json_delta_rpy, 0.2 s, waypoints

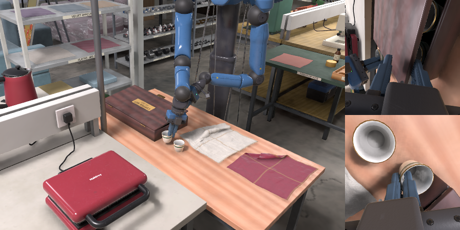R 634 -23 58, 14 -16 -98, 62 -76 22, 8. L 419 -63 104, 79 -29 -54, -51 19 -84, 35. Base. Camera 1909 535 927, -80 -35 -48, -42 91 3

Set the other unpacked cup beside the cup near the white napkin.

{"right": {"position": {"x": -2.3, "y": 1.6, "z": -19.2}, "rotation": {"roll": 0.0, "pitch": 0.5, "yaw": 0.5}, "grip": 0.23}, "left": {"position": {"x": 0.6, "y": -0.2, "z": 1.1}, "rotation": {"roll": 0.1, "pitch": 0.5, "yaw": 0.0}}, "base": {"forward": 0.7, "left": 0.4, "turn_left": 0.0}}
